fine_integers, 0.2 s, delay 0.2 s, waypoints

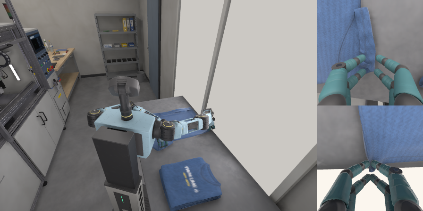R 570 -575 862, 17 -29 -94, 88 48 0, 0, tips 18 -7 132, 19 9 132, -19 5 132, -19 -5 131. L 263 -171 866, 0 0 -100, -75 -66 0, 22, tips 18 20 131, 19 -18 131, -19 -18 131, -19 17 131. Base. Camera -540 -332 1810, 81 19 -56, 24 -97 1
56957,-57490,86182,14414,24382,-2459,0,1841,-667,13206,1857,871,13210,-1857,518,13169,-1857,-499,13148,26331,-17096,86592,-28606,12915,-2,2162,1822,2001,13129,1857,-1782,13143,-1857,-1781,13101,-1857,1730,13130,0,0,0

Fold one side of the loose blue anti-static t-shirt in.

56954,-57495,86175,14219,24440,-2433,0,1845,1021,12337,1857,-1526,11926,-1857,-1675,11900,-1857,1684,11881,26432,-17745,86472,-28652,12811,8,4455,1823,2996,13124,1857,-3027,13112,-1857,-3071,13070,-1857,2983,13125,-32,-36,10
